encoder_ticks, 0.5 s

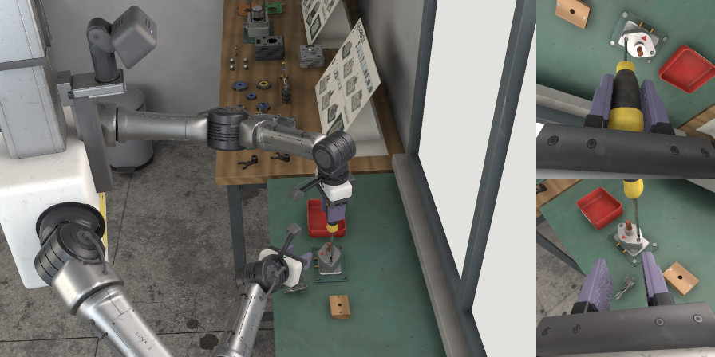R joints 49 55 -66 125 34 -34 -145, 507 -135 155, 64 64 -42, 71 -70 0, 36. L joints 80 -3 -66 58 68 -104 63, 610 -63 214, 0 0 -100, -12 99 0, 29. Torso joints 360. Base. Camera 249 -1225 1280, 14 77 -62, 98 -21 -4
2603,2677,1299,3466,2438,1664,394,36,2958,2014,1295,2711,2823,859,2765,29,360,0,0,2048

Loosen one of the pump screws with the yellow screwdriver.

2605,2677,1299,3467,2440,1662,394,36,2987,2024,1239,2708,2884,889,2042,0,359,0,0,2048
